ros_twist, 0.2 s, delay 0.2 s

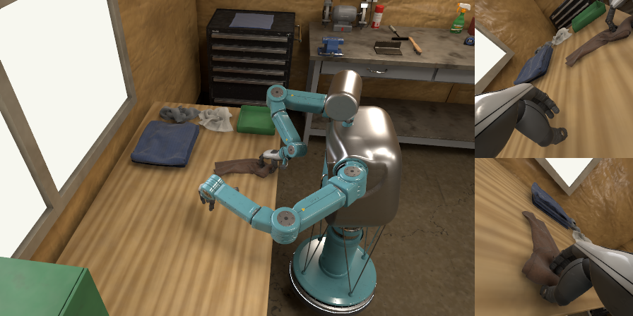R 409 -89 838, 14 -8 -99, 85 -51 16, 37, tips 15 24 124, 21 76 125, 4 76 126. L 619 240 903, 0 0 -100, -57 82 0, 31, tips 15 -24 124, 21 -70 125, 4 -70 125. Base. Camera 355 1212 1979, 12 -76 -64, -99 -16 1

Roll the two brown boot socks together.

right_twist: {linear: {x: -0.001, y: 0.001, z: 0.002}, angular: {x: 0.00, y: 0.00, z: 0.00}}
right_gripper: {position: 0.034}
right_thumb: {thumb_x: 0.006, thumb_y: 0.076, thumb_z: -0.008}
right_index: {index_x: -0.003, index_y: -0.032, index_z: -0.002}
right_middle: {middle_x: -0.001, middle_y: -0.015, middle_z: -0.003}
left_twist: {linear: {x: 0.000, y: 0.000, z: 0.000}, angular: {x: 0.00, y: 0.00, z: 0.00}}
left_gripper: {position: 0.031}
left_thumb: {thumb_x: 0.000, thumb_y: 0.000, thumb_z: 0.000}
left_index: {index_x: 0.000, index_y: 0.000, index_z: 0.000}
left_middle: {middle_x: 0.000, middle_y: 0.000, middle_z: 0.000}
cmd_vel: {linear: {x: 0.000, y: 0.000}, angular: {z: 0.00}}
